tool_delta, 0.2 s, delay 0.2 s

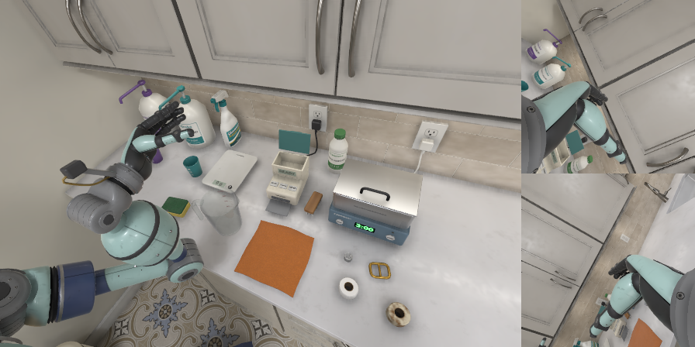R 4 327 -36, -22 -6 97, 97 10 23, 96, tips 15 -12 123, 21 106 124, 4 106 125, -13 107 122. L -197 260 405, 88 -15 45, 45 -5 -89, 96, tips 15 12 123, 21 -106 124, 4 -105 125, -13 -107 122. Camera 1680, -11 73 67, 99 15 0

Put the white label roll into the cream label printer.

R501500500500500500500 L500500500500500500475i494500500m502561451r502566448
